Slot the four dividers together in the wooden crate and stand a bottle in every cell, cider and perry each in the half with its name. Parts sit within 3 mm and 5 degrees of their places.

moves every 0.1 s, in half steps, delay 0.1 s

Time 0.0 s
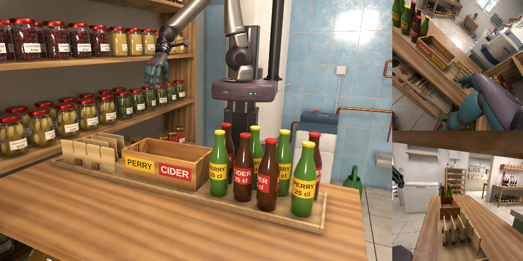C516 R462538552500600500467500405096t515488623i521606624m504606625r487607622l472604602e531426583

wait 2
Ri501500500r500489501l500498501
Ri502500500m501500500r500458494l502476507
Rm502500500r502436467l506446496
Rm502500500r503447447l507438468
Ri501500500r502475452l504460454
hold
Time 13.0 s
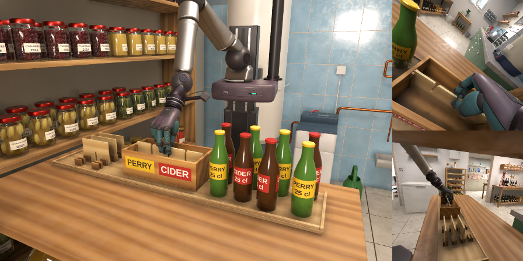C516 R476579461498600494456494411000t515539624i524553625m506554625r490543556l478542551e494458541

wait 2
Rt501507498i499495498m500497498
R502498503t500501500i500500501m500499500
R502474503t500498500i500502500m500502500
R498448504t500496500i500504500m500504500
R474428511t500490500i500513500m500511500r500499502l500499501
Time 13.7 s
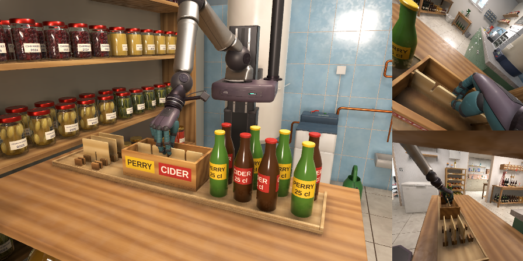C516 R476576461498600494456494411004t515536624i524555626m506556625r490543556l478542551e496455541

R443426523t500489500i500512500r500498505l500500503
R408448536502500499500t500493500i500508500r500499504l500499503
R384474543503500498500t500498500r500498506l501498506
R373494548r500499505
R371500550504500499500l501500503e456524521
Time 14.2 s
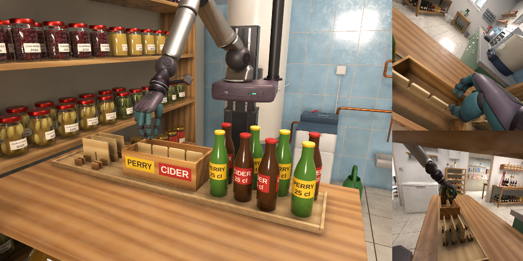C516 R458567468499600496456496410023t515528624i524566626m506566625r490541563l478539557e496450548

R371498550r500500502l500500502e458526517
R373498548503500500500r500500502
R373502548502500499500
R373506548503500498500l501500501
R373510548
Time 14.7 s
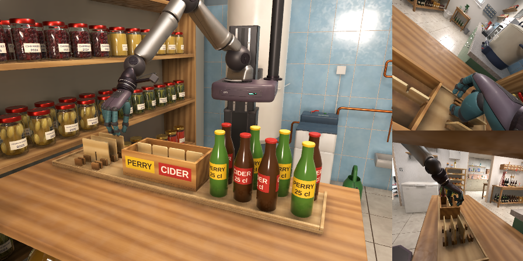C516 R430567479500600498456498410023t515528624i524566626m506566625r490541566l478539559e487457552

R379514547503500500500
R403528539503500500500
R432540526
R466534514
R487518506
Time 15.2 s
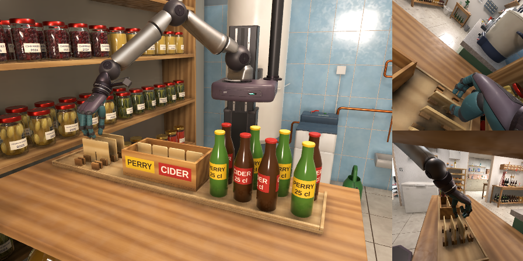C516 R409574486500600500456500410023t515528624i524566626m506566625r490541566l479539559e478469553

hold
hold
hold
hold
R503510500t500505500i500494500m500495500
R503522500
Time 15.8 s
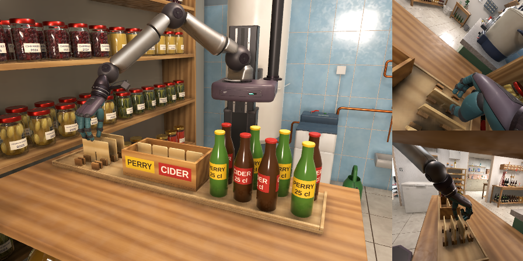C516 R409574486500600500456500410022t515528624i524565626m506565625r490541566l479539559e477470553

R503534500i500494500m500495500
R503536500t500504500i499494500m500495500
R503526500t500504500i500494500m500495500
R501512502t500504500i500494500m500495500
Rt500504500i500493500m500494500
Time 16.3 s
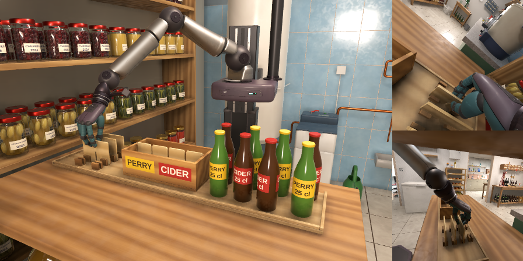C516 R409581486500600500456500410006t515535624i524556626m506557626r490541566l479539559e475474553

Rt500504500m500495500
Rt500501500i499497499m500499500
Rt500507498i499496498m500498498r500500499l500500499
Rt501513495i498494497m500496497r500500497l500500497
Rt502518493i498494497m500494496
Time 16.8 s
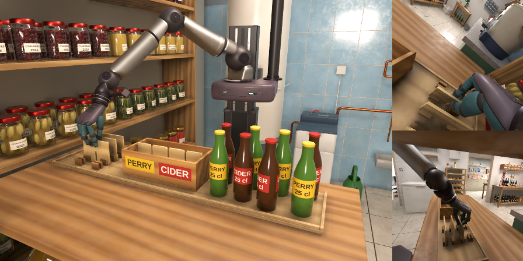C516 R409581486500600500456500410001t515536625i524551626m506553625r490541565l479539558e475474553

Ri498494497r500500497
Rt502519494i499492497m499494498r500500497l501501498
Rt502518494i499492497l501501498
R503494500r500500497l501501498
R503472500i498493497r500500497l500500498
R503442500
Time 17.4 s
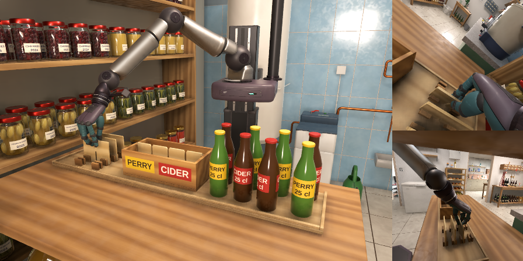C516 R409580486500600500456500410000t515536625i524550626m506551625r490541560l479541554e475473553

R502404503r500501497l500500498
R504382502500498500500
R506378501500488500500
R509390499500476500500i498495498r500501498l500501499
R523416494500466500500
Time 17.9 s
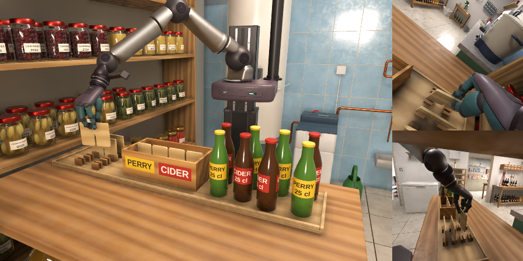C516 R410560486500600500459500409000t514536625i524549625m506552625r490541557l479541552e482462555

R540438487500458500500e511482509
R563466478500454500500
R581482469500454500500
R592496467500454500500
R596498466500454500500
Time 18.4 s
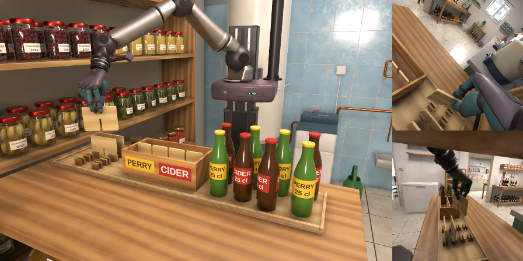C516 R421550482500600500489500401000t514536625i524550625m506552625r490542556l478541551e484458556

R596500466500454500500
R595500465502454499500
R595500465502454499500
R595500465500454500500
R596500466499454498500
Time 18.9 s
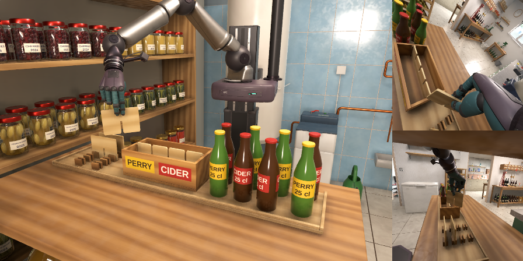C516 R441550474499600501524501403000t514536625i524550625m506552625r490542556l478541551e486457554

R595500467499454498500
R595500467500454500500
R595500465500454500500
R595500465500454500500
R595500465500454500500t504519493m500493496r499501500l500500499
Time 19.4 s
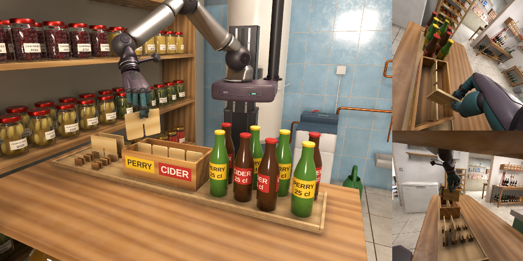C516 R463551465499600500559500419000t514536625i524550625m506552625r490542556l478541551e488457550

R595500467500454500500
R595502467502454499500
R595502467500454497500
R593506466499456498500
R578516472499462498500
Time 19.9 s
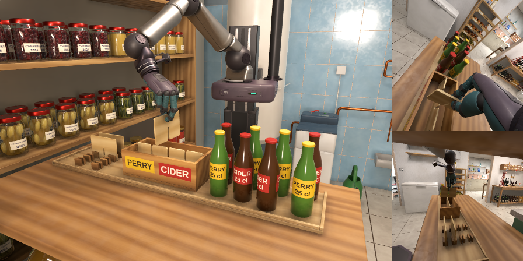C516 R482551458500600500581500441000t515536625i524550625m506552625r490543556l478541551e491460541

R558526481500472500500
R532522490500484500500
R515512497500492500500
R503502500
hold
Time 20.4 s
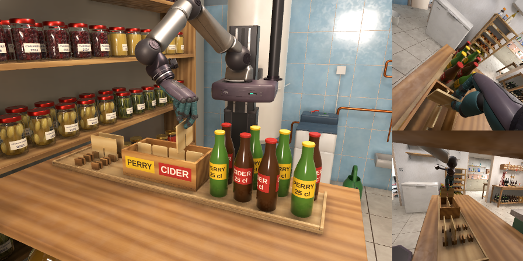C516 R491555454500600500590500456000t515536625i524550625m506552625r490543556l478541551e492463537

hold
R503496500497514502500
R503496500495524503500i499496498
R504494502496522505500
hold
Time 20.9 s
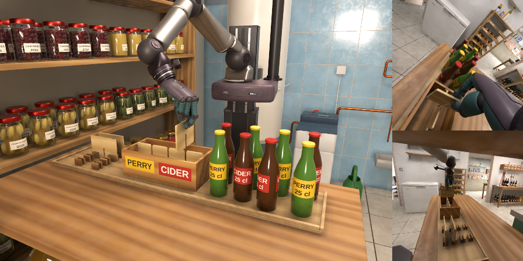C516 R491555454498600498584501446000t515536625i524550625m506552625r490543556l478541551e493460539

R501498502498504501500
hold
hold
R501502502
R501506502e503502493
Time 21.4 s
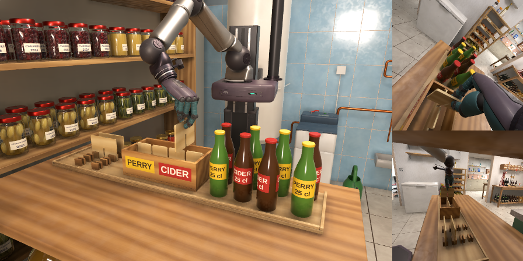C516 R491555454498600498584501446000t515536625i524550625m506552625r490543556l478541551e493460539

R501510502t505520493e503504493
R501512502
R501514502
R501518502
R501524502
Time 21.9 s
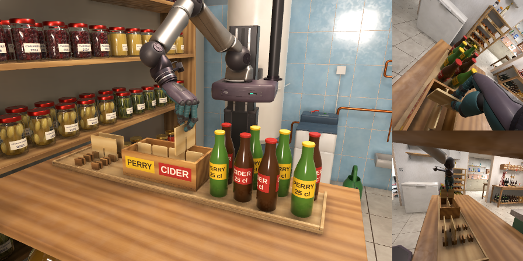C516 R491558454498600498584501446000t515536625i524550626m507552625r490543556l478541551e493461538

R501530502
R501536502
R500542503
R500548503
R500548503
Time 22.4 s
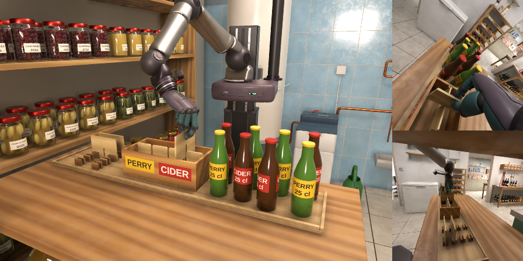C516 R491565454498600498584501446000t515536625i524550626m506552625r490543556l478541551e491465536

R501546502
R501540502
hold
R500514503
hold
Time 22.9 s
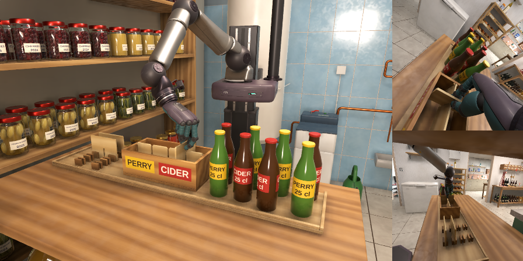C516 R492572454498600498584501446000t516536625i524550626m506552625r490543556l478541551e489469535

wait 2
R501500502t503515495i499497499m499495497
R501496502t501505499i500499500m500498499
R501484502t500499500i500501500m500501500
R501472502t500497500i500503501m500503500
R503458500t500495500i500507502m500505500
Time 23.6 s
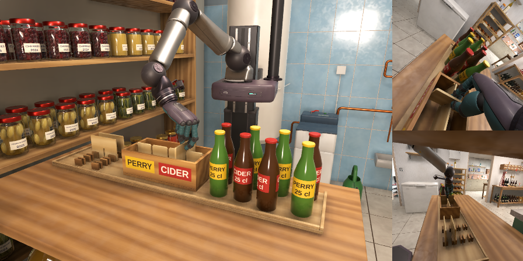C516 R492570454498600498584501446004t515533625i524551626m506554625r490543556l478541551e489468535

R508454497t500489499i500518499m500512500r500498503l500499503
R514464492t500491499i500515499r500498506
R520480491t500497499r500499504l501498506
R519496492i500503500r500500503l501499503
R514506495t500503500r500500502
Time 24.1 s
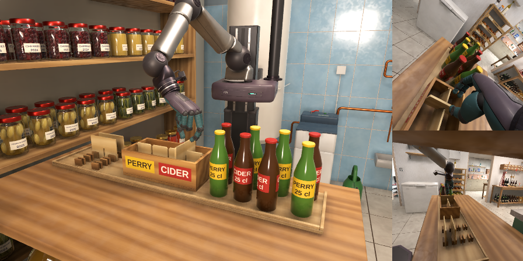C516 R494564452498600498584501446025t515526624i524567626m506565625r490541561l478539556e492464536

R506514498l500500502
R503518500r500500502
R501520502r500500502
R501522502r500500502l501500502
R500528503t499500500r500500502
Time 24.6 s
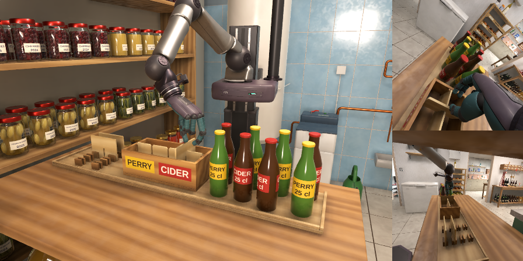C516 R495568452498600498584501446023t516528624i524566626m506565625r490541564l478539558e491466535

R498530501
R500528503r500499501l500500501
R501526502r500499501
R501524502
R501522502
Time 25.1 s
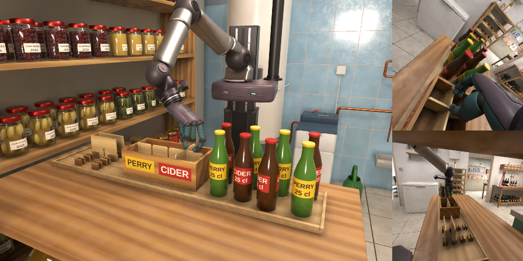C516 R495573451498600498584501446023t516528624i524566626m506565625r490540566l478539560e490469533

R500516503t498500501
hold
R498514504500502500500
hold
Ri500500499
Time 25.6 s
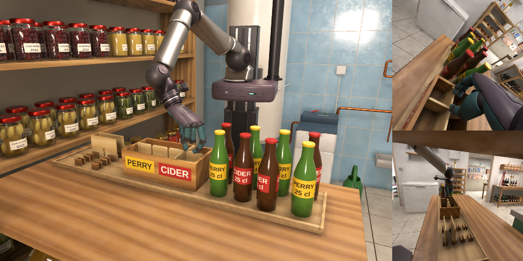C516 R495573451498600498584501445023t515528625i524566626m506565625r490540566l478539560e490469533

R500512503
R500488503
R501458504
R500416503t499500500i500500501
R499386506t501500499
R493384507500502500500e530440528
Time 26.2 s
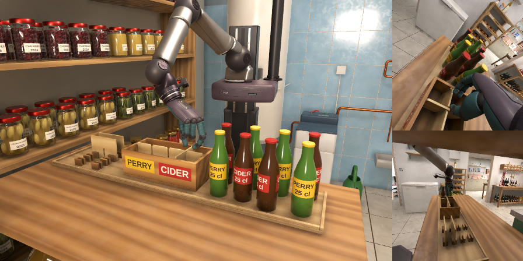C516 R495562451498600498583500445023t514528625i524566626m506565625r490540566l478539560e492463536

R484404512500506500500e525450529
R460442523500520500500e510464532
R438480534499532498500e495476538
R419506545500542497500
R414518548500546497500
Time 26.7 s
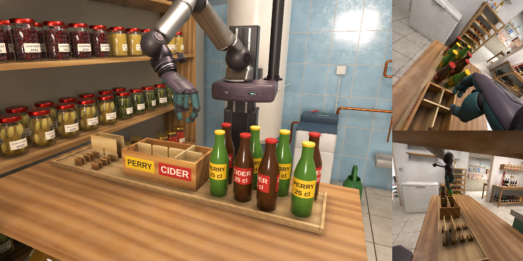C516 R488550456498600498576500435023t515528624i524566626m506565625r490540566l478539560e494455544

R413522550500546500500
R413522550500546500500
R413522550500546500500
R411522548500546500500
R411522548500546500500
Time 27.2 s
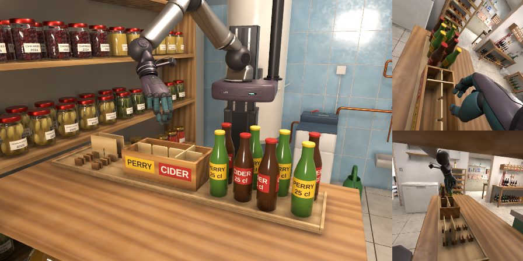C516 R468555466499600499549500413023t515528624i524566626m506565625r490540566l478539560e490454552

R411520548500546500500
R413522550500544500500
R413520550500544500500
R413522550500546500500
R413520550500546500500
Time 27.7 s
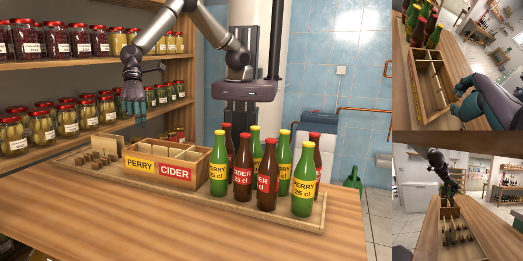C516 R449560477499600499517500401023t515528624i524566626m506565625r490540566l478539560e487455557

R414522548500546500500
R413522550500546500500
R413522547500546500500
R411520548500546500500
R413524547500544500500
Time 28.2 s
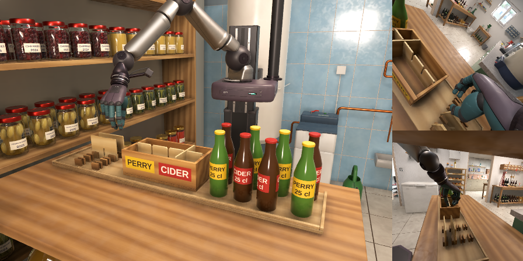C516 R427565488499600500478500402023t515528624i524566626m506565625r490540566l478539560e483458560

R417530546500542500500
R434540539500534500500e481530491
R457544526500524500500
R478532513
hold
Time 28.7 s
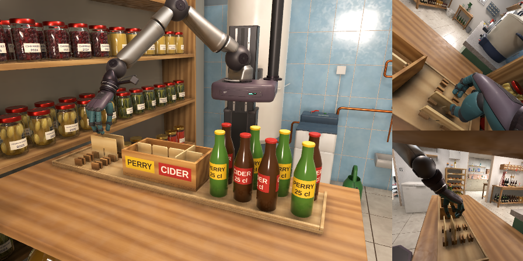C516 R414573495500600500457500410023t515528624i524566626m506565625r490540566l478539560e479464558

R500502503
hold
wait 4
R504498499500502500500
hold
hold
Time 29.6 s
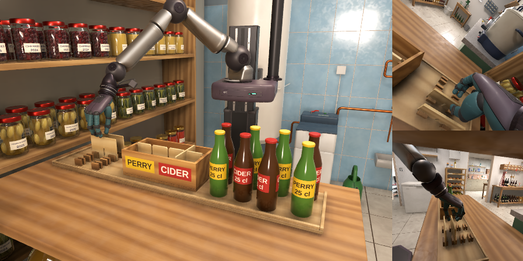C516 R414574495500600500456500410023t515528624i524566626m506565625r490540566l478539560e479464558

hold
R502510503t500504500i500494499m500496500
R502522503
R502536503i500494500m500496501
R501536502t500503500i500496500m500496500
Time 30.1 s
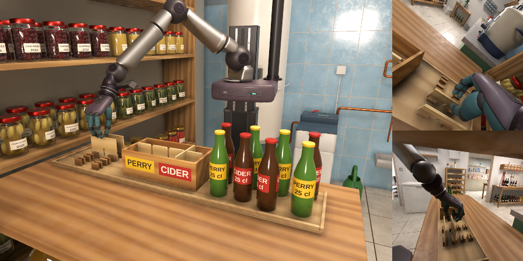C516 R414576495500600500455500410015t515531624i524561625m506562625r490540566l478539560e477466558

R501526502t500503500i500496500m500495500
R503512500t500503500i500495500m500494500
Rt500504500i500495500m500495500
Rt500504500i500495500m500495500
Rt500504500i500495500m500495500
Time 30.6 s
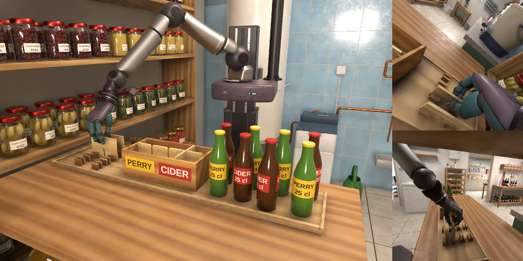C516 R414581495500600500455500410004t515535624i524554626m506555625r490540566l478539560e476469559

Rt500501500i499499500m500499500
Rt501506498i498497498m499498498r500500499l501500499
Rt501513495i498495497m499495496r500500497l501500497
Rt502516494i498493497m499493496
Rt501514495r500500497
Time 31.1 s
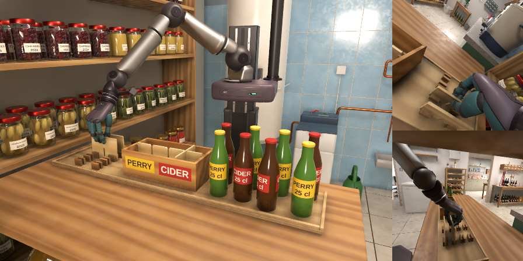C516 R414581495500600500455500410001t515537624i523553625m506553625r490540564l479539558e476469559

Ri498492497r500500497l501500498
R501492502l501500498
R501470502r500500497l500500498
R503440500r500500497l500500498
R503406500
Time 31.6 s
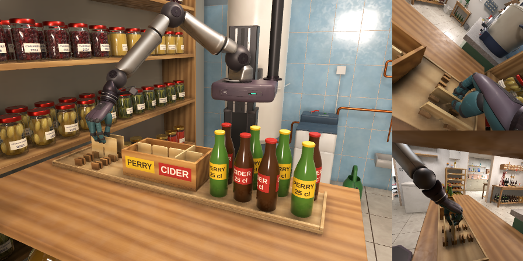C516 R414579495500600500455500410000t515538624i523553625m506553625r490540560l479539555e477466559

R504386502500498500500r500501497l500501498
R504386502500488500500
R507398500500478500500
R512420496500466500500r500501499l500501499
R523438491500458500500
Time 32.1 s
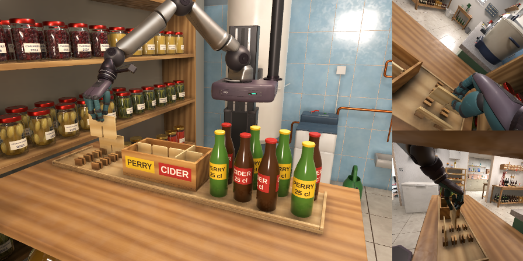C516 R415557495500600500463500407000t515538624i523553625m506553625r490541557l478540552e485455560

R541460481500454500500
R556476472500454500500r500501499l500501499
R569490466500454500500
R574496462499454498500e504502488
R576500461499452498500
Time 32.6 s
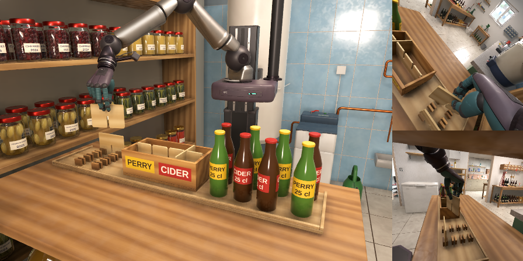C516 R424550490499600500496500400000t515538624i523553625m506553625r490542556l478542551e485455561

R577500463500454500500
R577500463500454500500
R577500463500454500500
R577500463500454500500
R576500461500452500500
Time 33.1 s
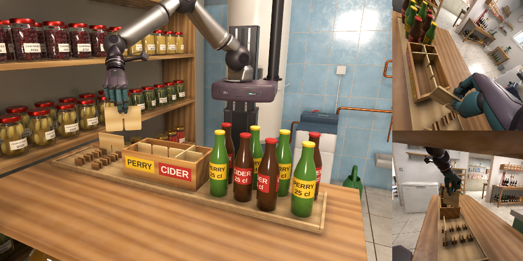C516 R440550481499600500531500405000t515538624i523553625m506553625r490542556l478542551e486456557

R576500461500454500500
R576500461500454500500
R577500463500454500500
R577500463500454500500
R577500463500454497500
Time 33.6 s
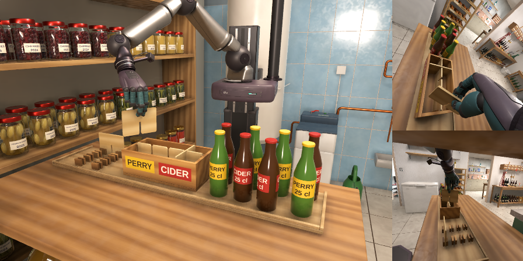C516 R457551472499600500562500421000t515538624i523553625m506553625r490542556l478542551e487458551

R576500461500454497500
R576502461500454500500
R574506462500456500500
R562518471500462500500
R547526479500472500500
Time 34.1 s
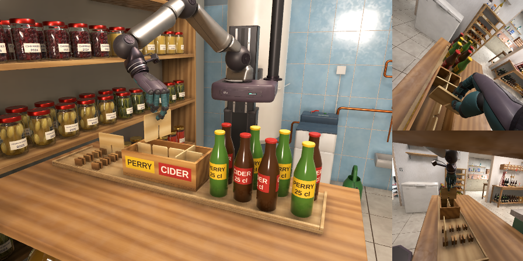C516 R473552464500600500585500447000t515538624i523553625m506553625r490542556l478542551e488462543

R526524492500484500500t500513495r499501500
R512510496
hold
R501498502
hold
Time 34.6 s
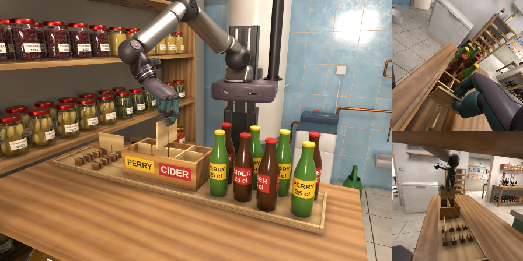C516 R477555461500600500589500455000t514538624i523553625m506553625r490543556l478542551e488465540

hold
hold
R500498503
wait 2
R498504501498500497500
R500508500498502494500
R500512500498502494500
R501510502
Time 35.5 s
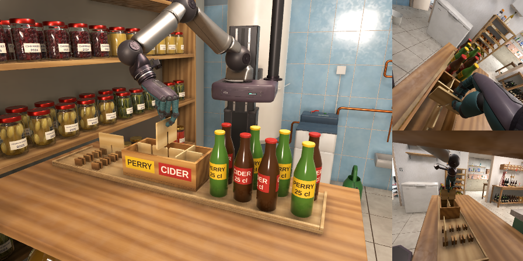C516 R477556461503600499589497455000t514538624i523553625m506553625r490543556l478542551e487466540

R501514502
R502518503
R501524502
R501528502
R501534502
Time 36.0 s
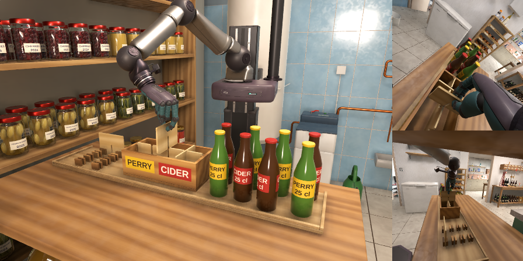C516 R477560461503600499589497454000t514538624i523553625m506553625r490543556l478542551e486469539

R501540502
R501544502
R501544502
R501540502
R501534502
